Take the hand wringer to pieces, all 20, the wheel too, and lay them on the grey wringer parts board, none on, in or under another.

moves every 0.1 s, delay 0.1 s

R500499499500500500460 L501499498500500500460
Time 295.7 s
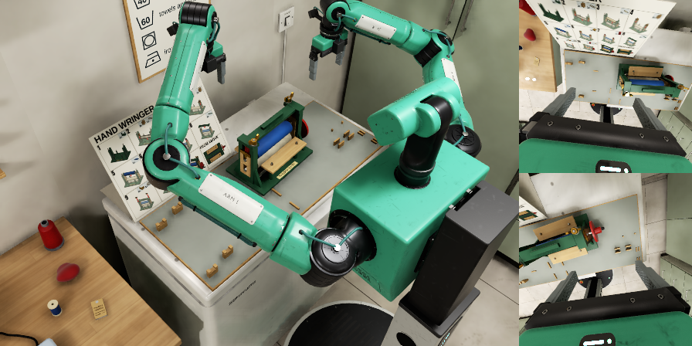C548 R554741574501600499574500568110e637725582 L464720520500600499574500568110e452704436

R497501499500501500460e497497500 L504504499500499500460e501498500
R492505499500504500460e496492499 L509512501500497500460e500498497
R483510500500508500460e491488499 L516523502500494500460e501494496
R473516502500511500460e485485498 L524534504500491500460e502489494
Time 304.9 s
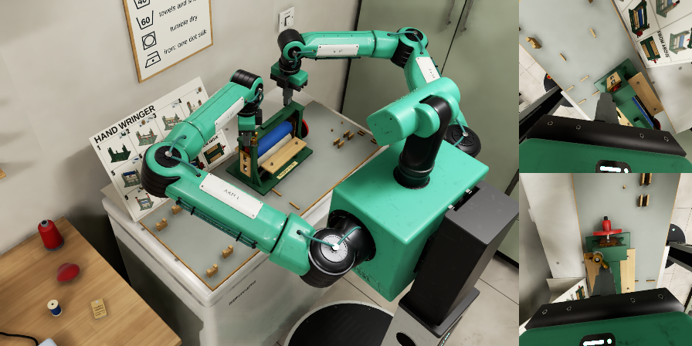C548 R528769568500600500579499439000e621722582 L495769517501600500495500600000e450709436

R514499521499504500500 L524499507499498500500e510495519
R502498518499503500500 L514498512
R497488507 L504488506500499500500
R498479497 L498479498
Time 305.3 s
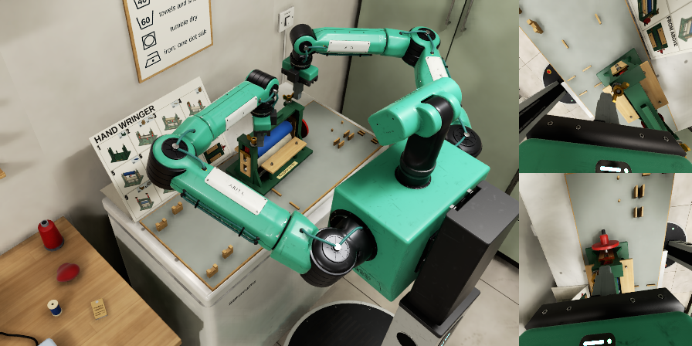C548 R533768576500600499576499435000e625722582 L503769520500600499492501600000e453706442

R494479493 L493479498
R489488495501500500540 L491490504500500500540
R486498499500500500540 L489498509500500500540
R486502500500500500540 L489502509500500500540
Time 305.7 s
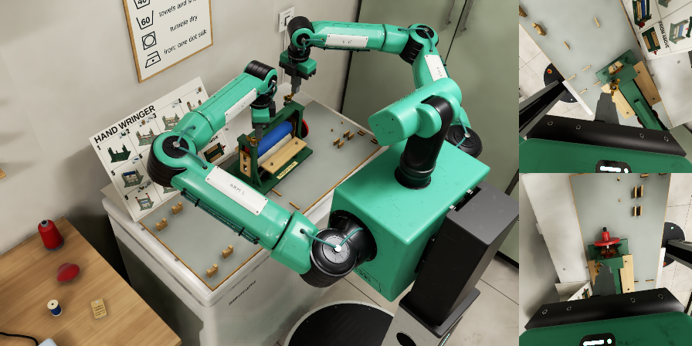C548 R530762575500600500576500435013e621720581 L500762521500600499492501600012e454705441

R492502499 L493502505
hold
R501498497
hold
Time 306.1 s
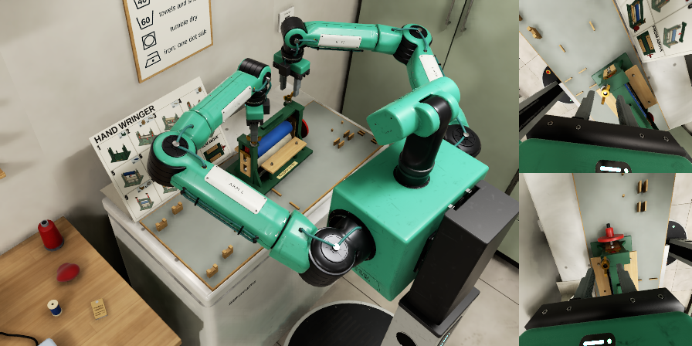C548 R527763575500600499576499435042e619720581 L498763524500600499492501600042e454705442

hold
hold
hold
R500507499 L501507498
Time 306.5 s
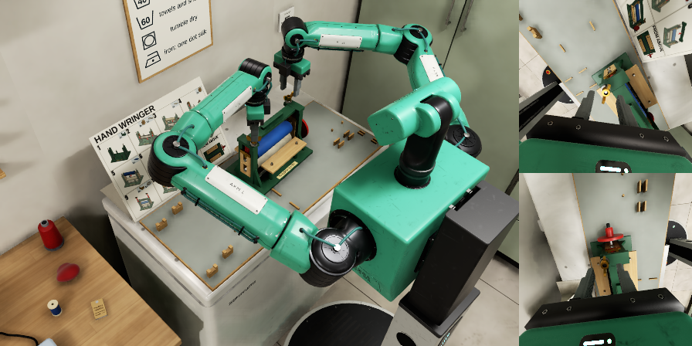C548 R527763575500600499576499435042e619720581 L498763524500600499492501600042e454705442

R500515500 L501514499
R500517500 L500516499
R500513500 L500513499
R501507499 L501507499
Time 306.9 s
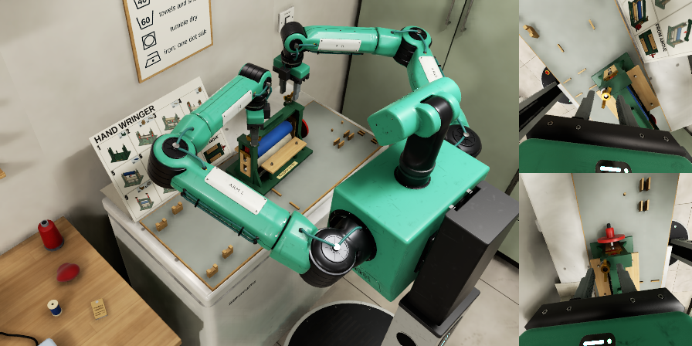C548 R526768575500600499576499436042e619723582 L498769524500600499492501600042e453709442

hold
hold
R500499499500500500460 L500499498500500500460
R500499499500500500460 L500499498500500500460
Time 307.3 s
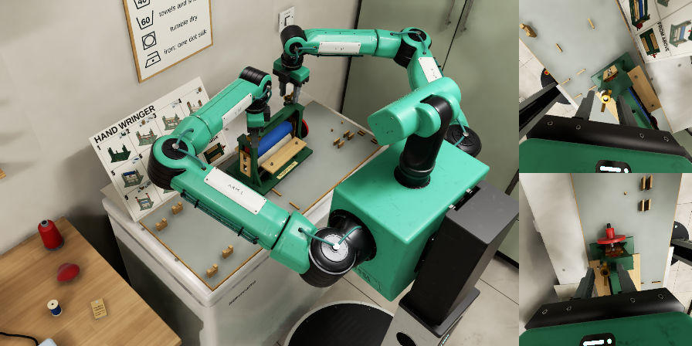C548 R527770575500600499576499436042e619723582 L498770524500600499492501600042e453709442

R500499498500500500465 L500500499500500500465
hold
R501498499 L500499498
R501497499 L500497498
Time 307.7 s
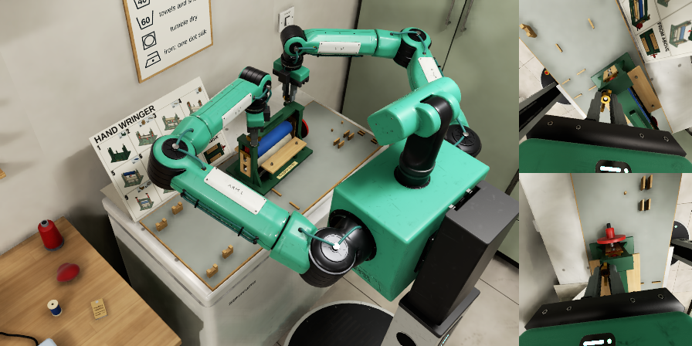C548 R527770575500600499576499436017e619723582 L498770524500600499492501600016e453709442

R500495499 L500495499
hold
hold
hold
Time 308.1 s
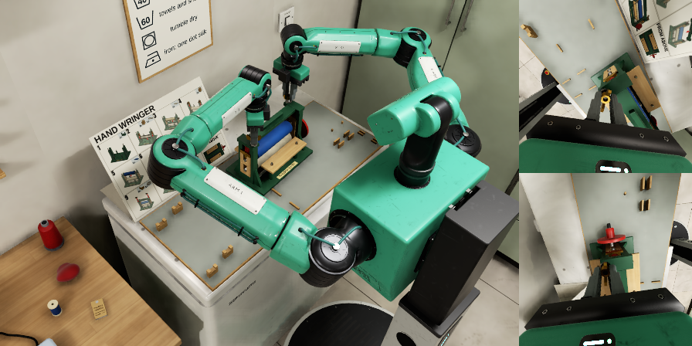C548 R527769575500600499576499436017e619723582 L498769524500600499492501600016e453708442

R500491499 L501491498
R501484500 L500484497e502491498
R503484507 L497485490
R506492515 L492493481
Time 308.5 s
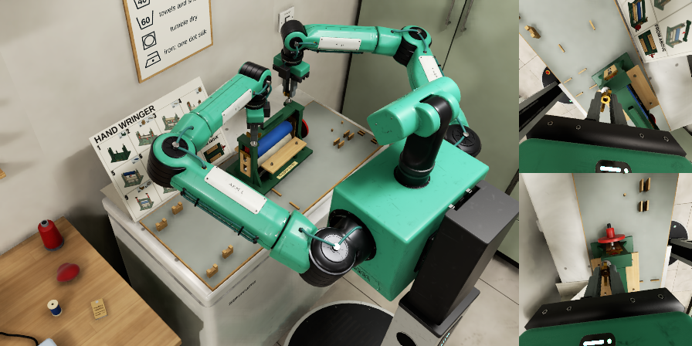C548 R527764577500600499576499436017e619721581 L497764522500600499492501600016e453705440

R509507526 L487506470
R510520534 L484519464
R510533533 L485532465
R508539526 L488539471
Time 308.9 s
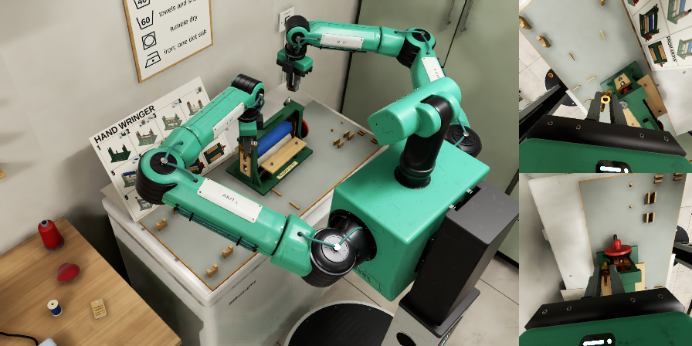C548 R531772589500600499576499436017e623725582 L491772509500600500492500600016e446710428

R507545518e503518502 L491544479e490522485
R505548512 L494548485e493521492
R503548508 L497549490e495522498
R502550505 L498550492
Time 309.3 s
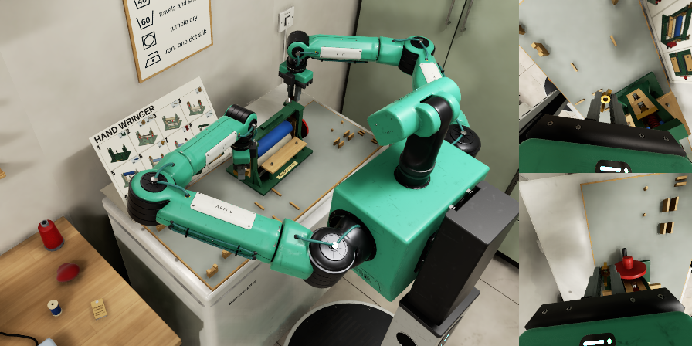C548 R533792595500600499576499436017e625733583 L489792502500600499492501600016e443719423

R501550502 L498550495
R501548500 L499549497
R500541499 L500543498
R500532499 L500534499
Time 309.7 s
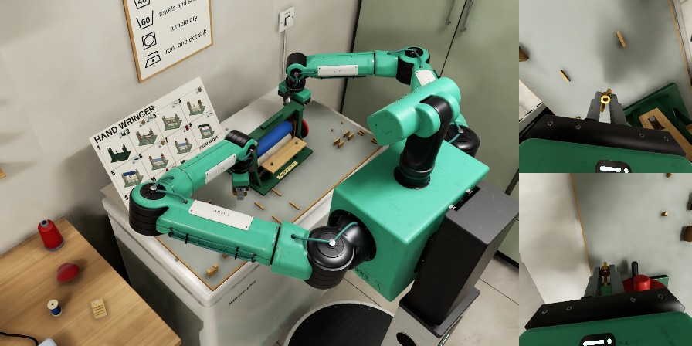C548 R533812596500600499576499435017e624743583 L488812501501600499492501600016e442730425

R500520498 L500520499
R501510498500500500514 L501510499501500500515e501503504
R501503499500500500510 L501503499500500500510e501499504
hold
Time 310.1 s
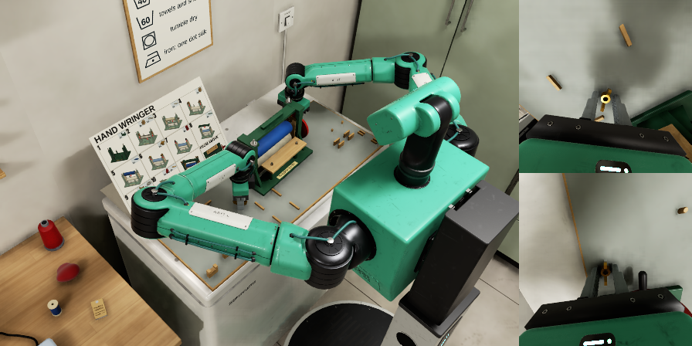C548 R533818596500600499576499435027e623745583 L488818501500600499492501600026e442732426

L501500499
hold
hold
hold
R500491499 L500490499
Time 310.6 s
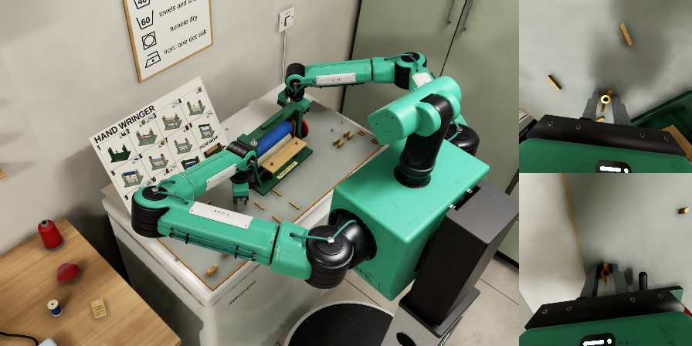C548 R533818596500600499576499435027e623745583 L488819501500600499492501600026e442733426

R500483499 L500480499
R501470498 L501466499
R501461498500500500511 L501456499501500500511
R500454497 L501449499
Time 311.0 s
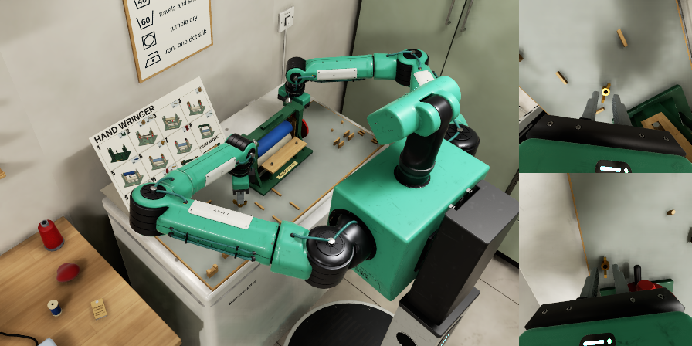C548 R533807596500600499576499435037e625740583 L488806501500600500492500600028e442727424

R499453494 L501448499
R498453491 L502448502e505473499
R498454489e495479499 L502449504
R497455486e494477498 L504450509
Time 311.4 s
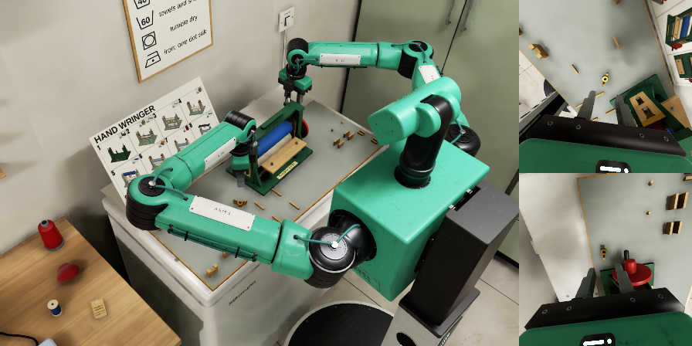C548 R532788593500600499576499436038e625732583 L488784502500600500492500600037e443716422

R495456482 L507452513
R494460477 L511458522
R493463474 L514466530
R493470472 L517479535
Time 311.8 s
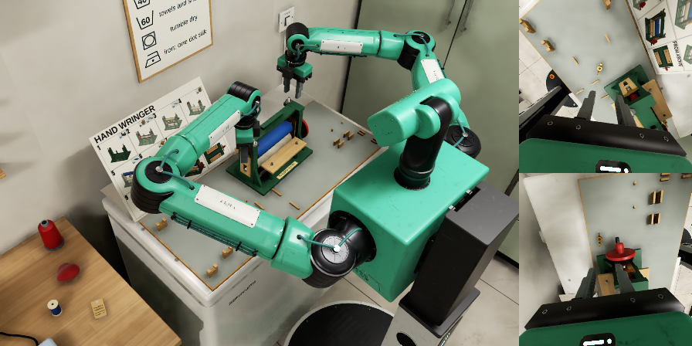C548 R529771585500600499576499435038e622724582 L492767511500600500492500600037e448708430

R493478472 L517491535e516494538
R494488477 L512500526e513498530
R496495485 L507503515500500500500
R498498492 L503503506
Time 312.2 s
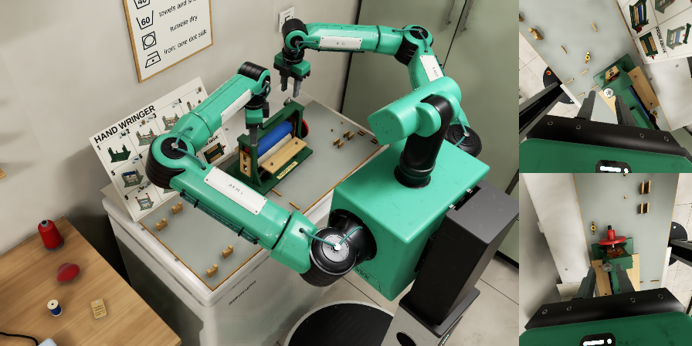C548 R527766576500600499576499435038e619721581 L498765523500600499492501600037e453706441

R499498496
hold
hold
R500508498 L500508499
R500516498 L500516499
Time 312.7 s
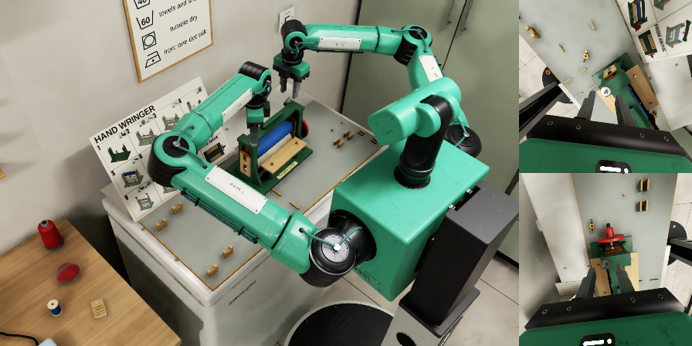C548 R527765575500600499576499436038e619721581 L498766524500600499492501600037e453707442

R500518499 L500518499
R500514499 L500513499
R501507499 L501508498
L501502498
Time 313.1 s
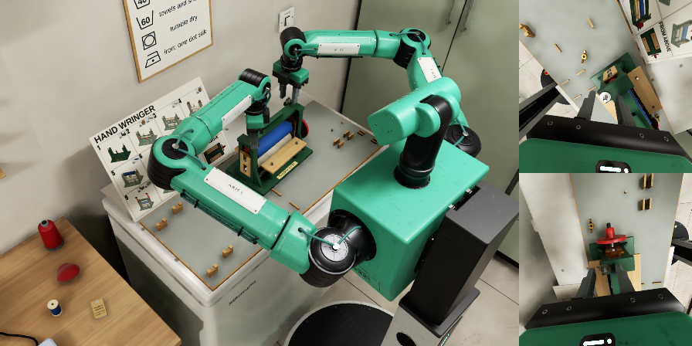C548 R526773575500600499576499436038e619724582 L498773524501600499492501600037e453710443

hold
R500499499500501500463 L500499499500500500462
hold
hold
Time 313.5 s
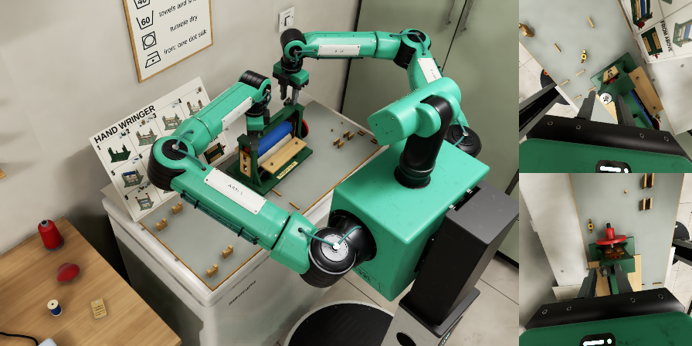C548 R527773575500600499576499435021e619724582 L498773524500600499492501600021e453710443

hold
R500498498 L501498499
R500493498 L500492499
R501486499 L500486499
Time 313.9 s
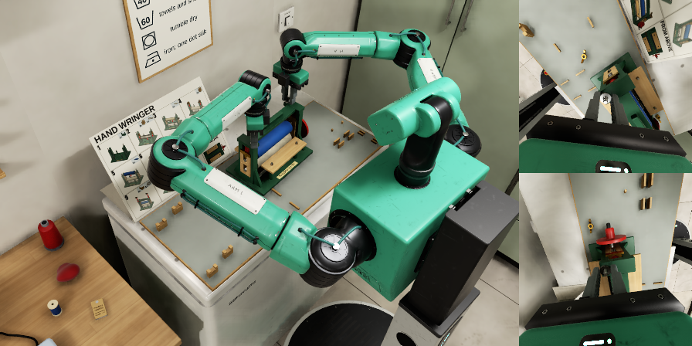C548 R526772575500600499576499435021e619724582 L498772524500600499492501600020e453709443

R501482499 L500483498
R501483499 L501484498
R500490498 L501489499
R500496498
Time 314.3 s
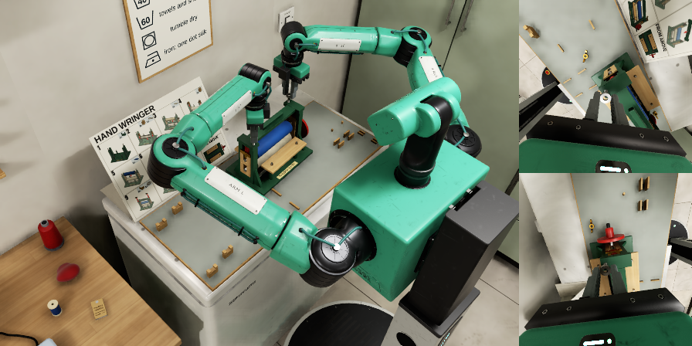C548 R527766575500600499576499435021e619721581 L498766524500600499492501600020e453707442

hold
hold
R503498505 L492500503500498500500
R507498513 L483500509500496500500
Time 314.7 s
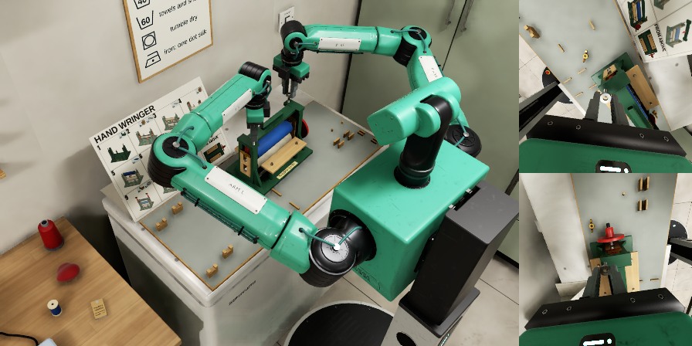C548 R527766576500600499576499435021e619721581 L497766525500600499491501600020e453707442

R512505525 L471502517500493500500e501504505
R516513533 L462505523501491501500e502506508
R517524534 L457510525501490501500e502511510
R515531530501500500500 L458517522500490500500e502514512
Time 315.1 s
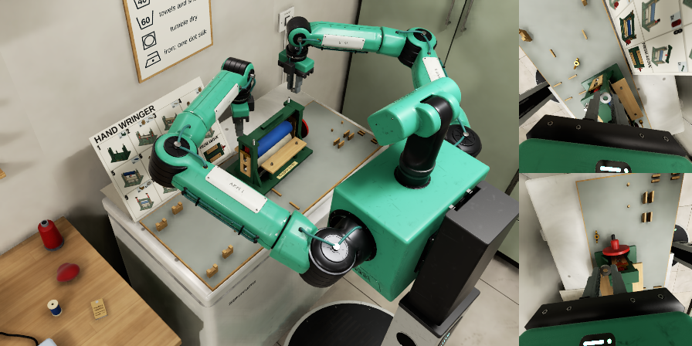C548 R533771588500600498576499435021e625725582 L482769534500600499479501598020e454710445

R512536525 L463525515500490500500
R511538522 L471533507501490501500
R510541519 L483541496501490501500
R509541518 L494546488501490500500
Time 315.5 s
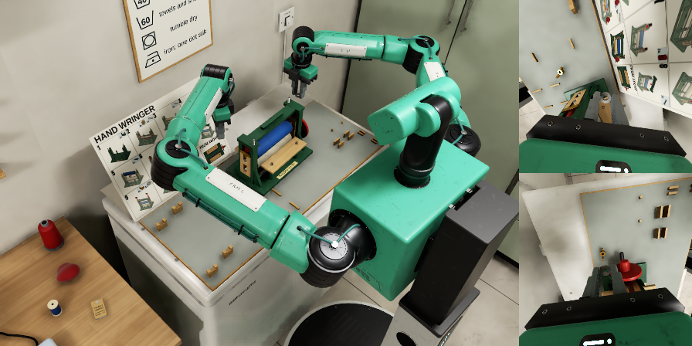C548 R537788598501600499576499435021e629732583 L470782538500600499465501594020e452717446

R509541518 L501549483500490500500
R509541518 L504549481500490500500
R508542515e498515500 L505549482500489500500
R506542512 L505548484500489500500e496522497
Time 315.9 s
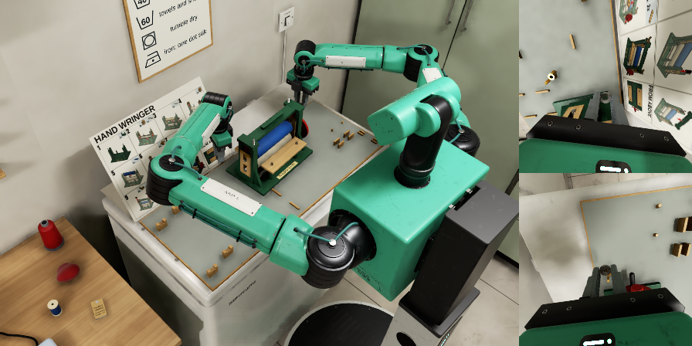C548 R541806606501600499576499435021e631740583 L471803531500600499451501587020e449727442

R503535507 L503542489500492500500e498518499
R502528502 L502534493501494500500
R501517500 L501523496
R500508499500500500514 L500512498500499500515
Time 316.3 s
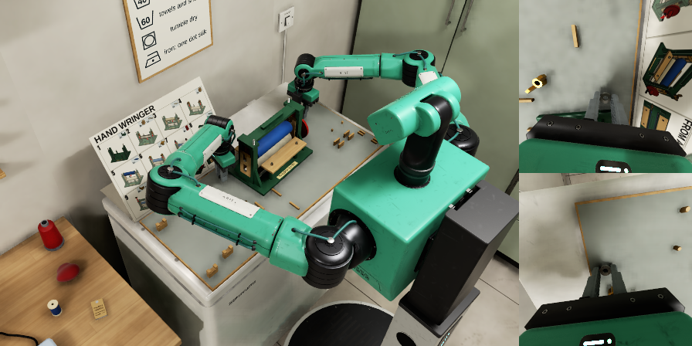C548 R542819608500600499576499435021e630744583 L472818528500600500444500583020e448733442

R500502498500500500510 L500504499500500500510
hold
hold
hold
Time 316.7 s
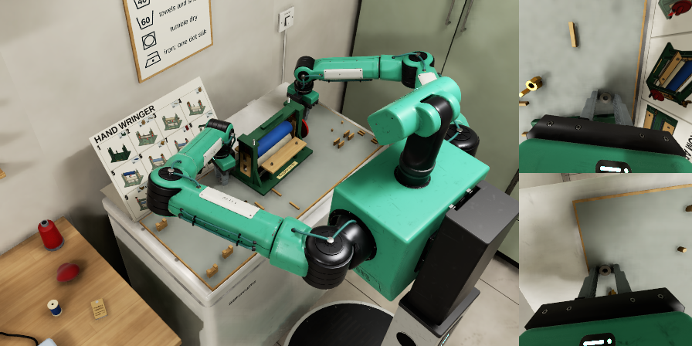C548 R542819608500600499576499435031e629744583 L472820528500600500444501583030e448734442

hold
R501493499 L500489499500499500500
R501487498499500501517 L500476499500499500527
R500483496495500505500 L501459499500497500500
R499483493490500509500 L501449498500496500500
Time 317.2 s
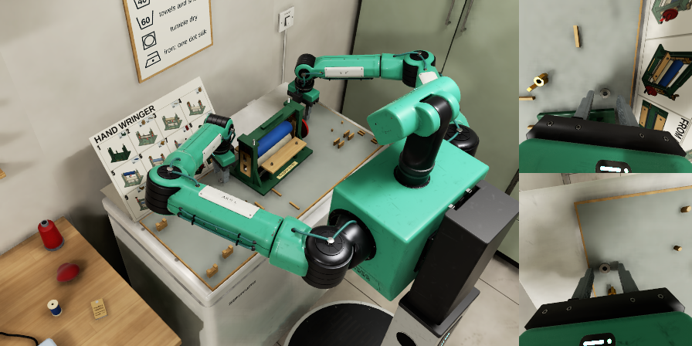C548 R542816608498600496576499435048e632743583 L472811528500600499442501581057e448729441

R500484491488500511500 L501442499500496500500
R501485489487500511500 L502442500500495500500e504470498
R502486487487499511500 L504442501500495500500
R502486487487500511500 L507444503500495500500
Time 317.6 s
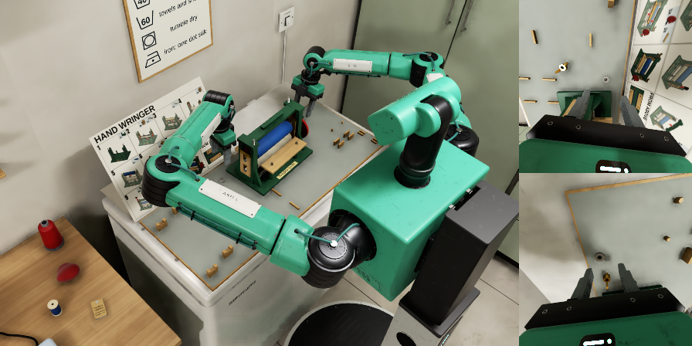C548 R542809604482596478576500435048e639745583 L472787528500600500436500577057e449717439

R502487486487500511500 L515449506500495500500
R502487485486500511500 L524455511500496500500
R503487486487500511500 L536467518500496500500
R504487485487500511500 L544480523499495500500
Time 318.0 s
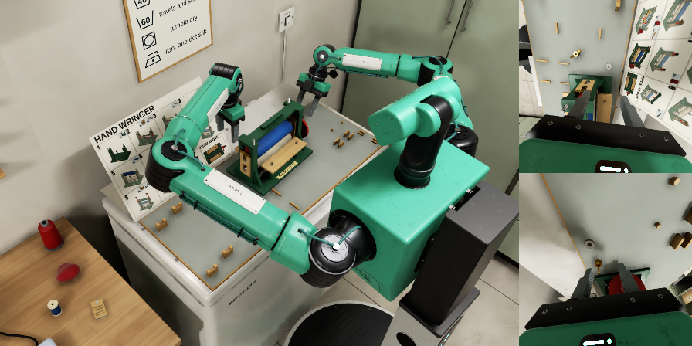C548 R543804598467586461576499435048e646748582 L482768533500600500431500573057e454708444

R504487485487500511500 L549490525499495500500e526491537
R503487485486500511500 L550495526500495500500
R503487484487500511500 L547497524501496500500
R503487484487500511500 L543499521501496500500
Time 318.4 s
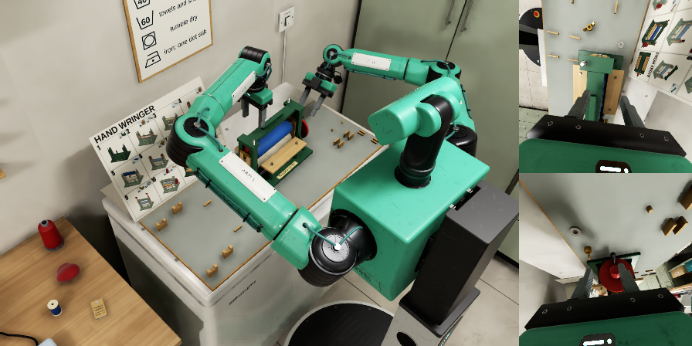C548 R544799592455571446576499435048e652752580 L502766545500600499426501568057e465705459

R504488486488500510500 L532500515501497500500
R503490489490500508500 L521499509500498499500
R501494493495500505500 L509499503
R500497496 L502499500
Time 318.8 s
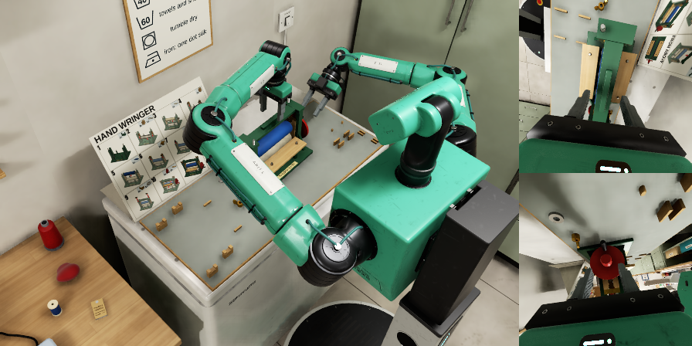C548 R546796589447557438576500435048e656755578 L512766550501600499424501565057e471705466

hold
hold
R496504493 L500505498
R491509488 L500512498
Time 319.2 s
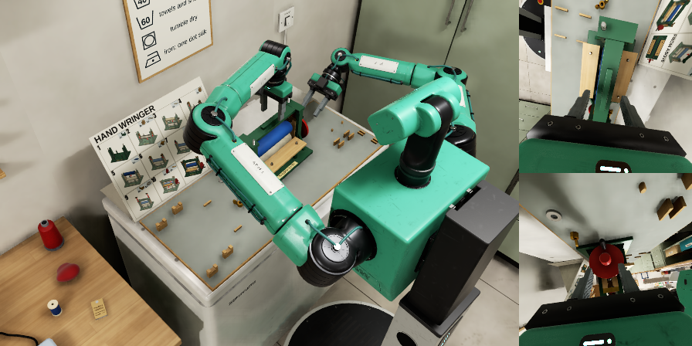C548 R545796588447557438576500435048e656755578 L512766550501600499424501565057e471705466

R486515482 L500519498
R484517480 L500520498
R488515483 L500517498
R492508489e493502501 L500510499501500501500
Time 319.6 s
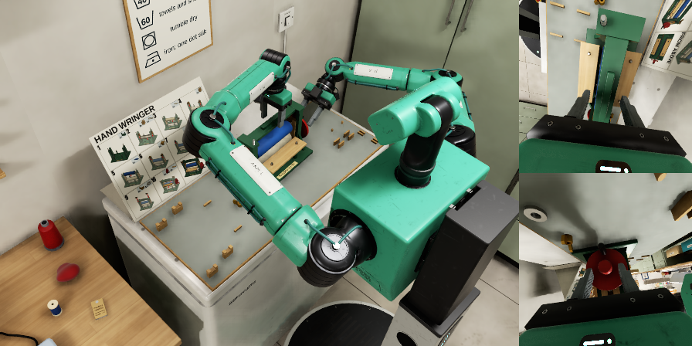C548 R539803581447557437576500435048e653759578 L512774550501600499424501565057e470709467

R497503494 L500504499
hold
hold
R500499499500500500460 L500499498500500500460
